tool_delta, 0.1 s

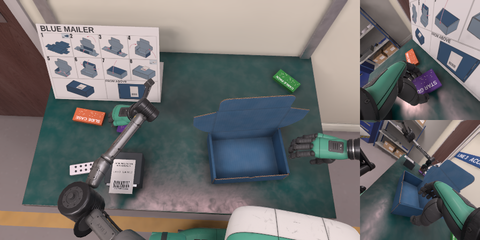R 386 922 274, -33 94 7, -92 -34 20, 66, tips 14 6 125, 21 87 126, 4 87 126, -13 87 122, -28 89 109. L -201 1037 465, 2 99 10, 98 0 -20, 55, tips 16 -12 124, 21 -81 125, 4 -83 125, -13 -81 121, -28 -90 109. Base. Camera 1848, 0 91 40, 100 0 0

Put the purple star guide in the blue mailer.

R500500500500500500499t500500500i500500500m500500500r500500500l500500500 L501500479500500500485t501484498i500511499m500500500r500503500l500500500 B500500500
